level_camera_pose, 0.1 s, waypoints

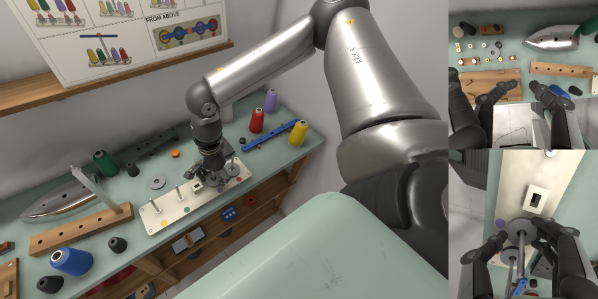R -36 572 344, 2 100 1, -81 1 58, 50, tips 0 -37 145, 23 22 147, 0 31 147, -23 20 147. L -536 397 98, -13 95 27, 91 0 42, 20, tips 0 19 145, 23 -102 129, 0 -18 147, -23 -102 129. Base. Camera 610, 0 78 63, 100 0 0
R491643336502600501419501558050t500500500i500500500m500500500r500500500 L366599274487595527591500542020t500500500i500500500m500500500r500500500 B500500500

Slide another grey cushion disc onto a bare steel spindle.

R491644336502600501419501558035t500511498i500495499m500496499r500493498 L366599275487595527591500542020i500500501r500500501 B500499500
